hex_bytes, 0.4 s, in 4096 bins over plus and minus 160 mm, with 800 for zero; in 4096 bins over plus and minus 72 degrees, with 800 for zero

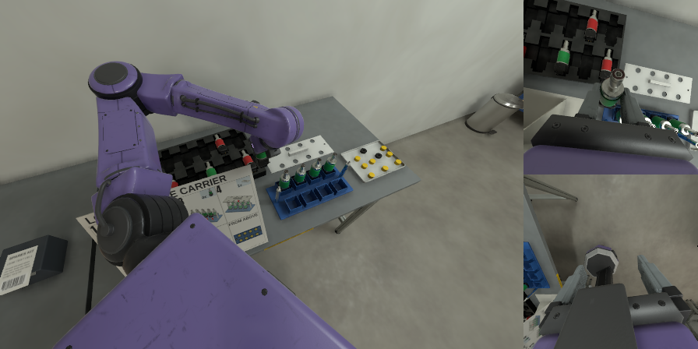R 582 336 -7, 0 100 0, 55 0 -84, 94. L -2 444 401, -21 85 48, 91 -1 41, 37. Base. Head 38 56. Camera 668, 0 83 56, 100 0 0

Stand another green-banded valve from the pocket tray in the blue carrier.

800800800800800800000551C1B5E97FB967816FF5800800800800800
